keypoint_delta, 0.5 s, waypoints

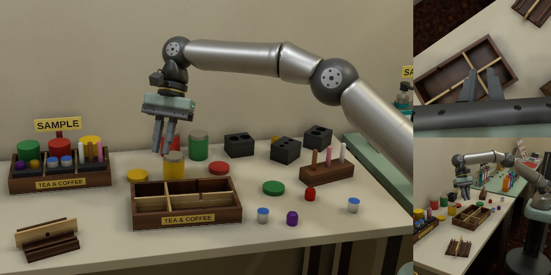R -94 594 1159, -16 86 -47, -95 0 32, 14. Camera 1573, 1 44 90, 100 -2 0

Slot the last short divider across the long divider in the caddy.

R422536415431489504439489550
